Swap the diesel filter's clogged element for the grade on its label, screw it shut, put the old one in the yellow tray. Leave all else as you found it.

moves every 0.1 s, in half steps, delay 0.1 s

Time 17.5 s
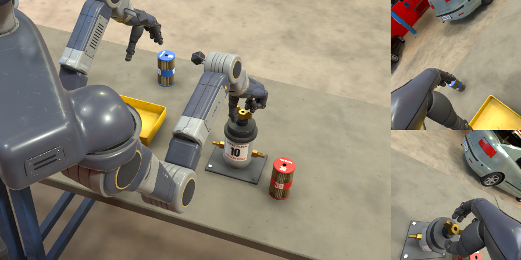C542 R539736534500600500569500573045t515517624i524576625m506577625r490540566l479539560e494712446 L473722583500600500434500425096t515512623i521394624m504394625r487393622l472396602e428721514

R498498498t500503500
Rl500500499
Rt500501500i500499500m500498500 Lt500498501i500502501m500502500r500503500l500502501
Rt500505500i500495500m500495500 Lt500496501i500505501m500505500r500505500l500503502
Rm500495500 Lt500496501m500505500r500505500
Rt500505500i500495500m500495500l501500500 Lt500495501m500501500l500502501
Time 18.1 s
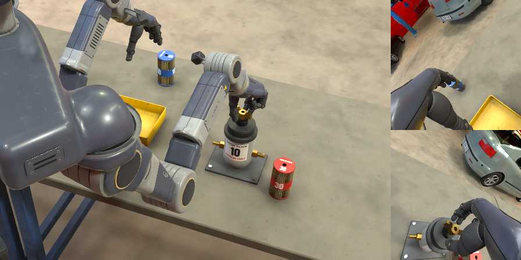C542 R539736534500600500569500573035t515521625i524571625m506571625r490540566l478539559e494712446 L473722583500600500434500425096t515509624i521398625m504397625r488397622l472398604e428721514

Rt500505500i500495500m500495500 Lt500498500m500502500
Rt500505500i500495500m500495500 Lm500501500
Rt500505500i500495500m500495500
Rt500505500i500495500m500495500
Rt500505500i500495500m500495500
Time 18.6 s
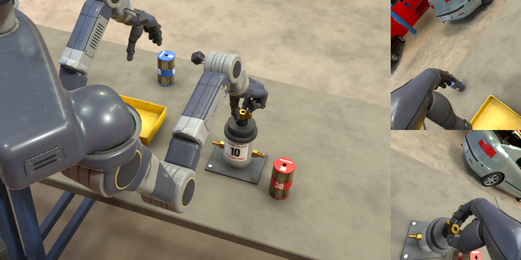C542 R539736534500600500569500573020t515529625i524564625m506563625r490540566l479540559e494712446 L473722583500600500434500425092t515506624i521399625m504399625r488399622l472400604e428721514

Rt500505500i500495500m500499500
Rt500501500i500499500m500498500
R498496498t500507498i499497499m500496498
R498492498t501513496i499494498m500492497r500500497l500500498
R498484498t501516495i499493497m499491496
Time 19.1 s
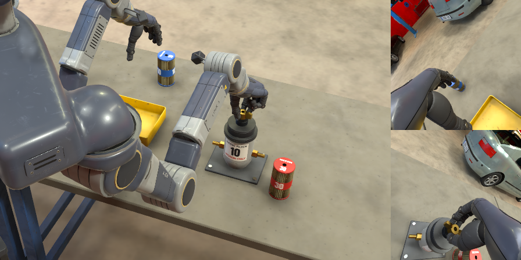C542 R539736534500600500569500573015t515531625i524561626m506562626r490540566l479539559e494712447 L473722583500600500434500425092t515506624i521399625m504399625r488399622l472400604e428721514

R498478498t501513496i499494498m499492497r500500497l500500497
R501458496t501511496i499495498r500500497
R501438494m500493497l501500498 L501498496
R511434474500504500500r500500497l501501498 L522500482500504500500
R523442445500506500500 L548504463500510500500
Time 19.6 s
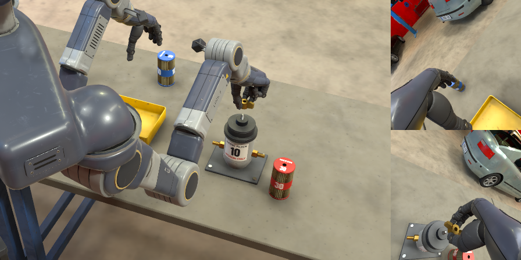C542 R539727534500600500569500573014t515532624i523560625m506561626r491540561l479540556e496710449 L473722583500600500434500425092t515506624i521399625m504399625r488399622l472400604e428721514

R534466421500508500500t501513497r500500497l500500498 L570506446502512500500
R538490410500508500500t501514496m500492497l500500498 L582506437502514498500
R541502406500510502500t501516495i499494498m500492496r499501498l500500498 L586506435500516498500
R541504408500510502500t501517495i499493498m500491496 L584506437500516500500
R538504410498510500500r499501499l500501499 L583506439500514500500
